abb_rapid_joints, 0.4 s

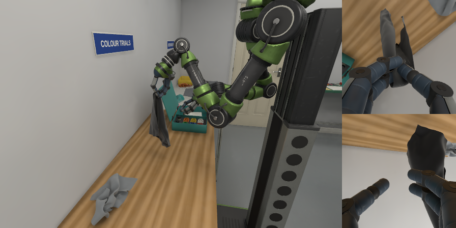R joints -30 -34 134 -52 -60 -54, 421 -117 1103, 73 37 -57, -45 89 1, 27, tips 0 -23 145, 12 21 146, -12 21 146. L joints -29 19 127 -41 -109 -134, 518 63 1253, 23 -8 -97, 75 65 12, 0, tips 0 6 146, 12 -4 147, -12 -4 148. Torso joints 799. Base. Camera 290 879 1494, 19 -90 -38, -98 -20 0
T_ROB_R: MoveAbsJ [-30.5,-33.6,133.8,-51.8,-60.1,-54.4], vmax, fine, tool0;
T_ROB_R: g_MoveTo 26.5;
T_ROB_R: Set_thumb [0.0,-22.6,145.2];
T_ROB_R: Set_index [11.5,20.7,146.5];
T_ROB_R: Set_middle [-11.5,21.3,146.3];
T_ROB_L: MoveAbsJ [-29.0,18.9,127.2,-41.5,-108.9,-133.9], vmax, fine, tool0;
T_ROB_L: g_MoveTo 0.0;
T_ROB_L: Set_thumb [0.0,6.3,145.6];
T_ROB_L: Set_index [11.5,-4.0,147.0];
T_ROB_L: Set_middle [-11.5,-4.0,147.9];
Set_torso [798.6];
Set_base [0.0,0.0,0.0];

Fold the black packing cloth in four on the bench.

T_ROB_R: MoveAbsJ [-32.2,-33.0,132.6,-53.8,-62.4,-51.7], vmax, fine, tool0;
T_ROB_R: g_MoveTo 27.0;
T_ROB_R: Set_thumb [0.0,-23.4,145.8];
T_ROB_R: Set_index [11.5,20.5,146.5];
T_ROB_R: Set_middle [-11.5,21.4,146.4];
T_ROB_L: MoveAbsJ [-30.5,17.4,127.7,-43.4,-106.4,-123.3], vmax, fine, tool0;
T_ROB_L: Set_thumb [0.0,-16.3,132.7];
T_ROB_L: Set_index [11.5,14.2,137.8];
T_ROB_L: Set_middle [-11.5,16.8,137.1];
